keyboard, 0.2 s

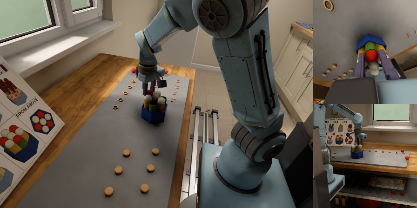R -9 377 596, 0 100 1, 68 -1 73, 30. Base. Camera 495, 5 59 81, 100 -8 0

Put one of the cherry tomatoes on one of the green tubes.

> z5
